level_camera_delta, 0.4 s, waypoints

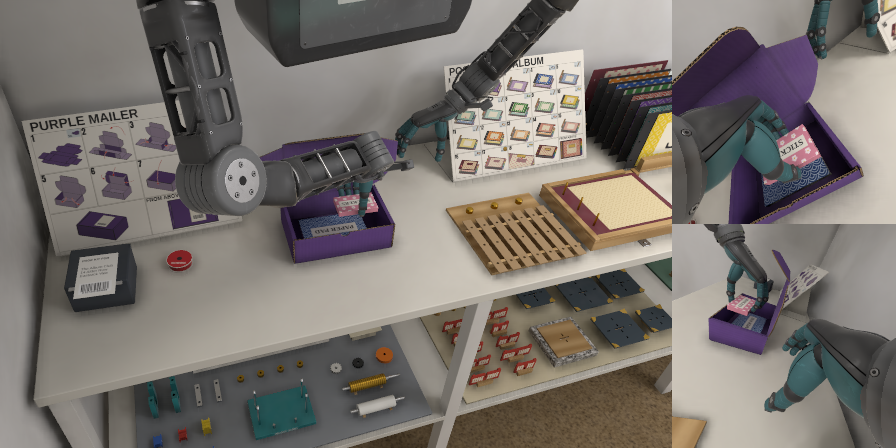R 230 788 1163, -15 95 -26, -98 -18 -8, 83, tips 15 -2 125, 21 95 126, 4 96 126, -12 97 122. L 68 798 992, 0 100 2, 24 2 -97, 49, tips 15 -7 124, 21 -71 126, 4 -71 126, -13 -72 121. Base. Camera 908, 2 66 75, 100 -3 0

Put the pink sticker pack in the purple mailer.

R500500500500500500501t500500500i500500500m500500500r500500500 L493542515500502500486t501479498i500512497m500506498r500501500 B500500500
